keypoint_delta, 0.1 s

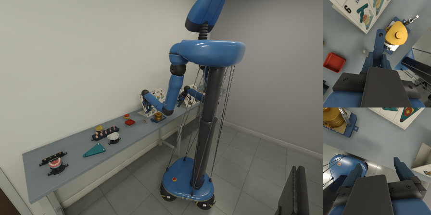R 217 603 1450, -31 91 29, 18 -24 95, 94. L -132 614 1298, 11 94 32, 96 -2 -26, 25. Base. Camera 1622, 1 41 91, 100 -1 0

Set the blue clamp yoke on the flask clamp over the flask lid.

R500500500 L525498523504499496526499501 B500500500
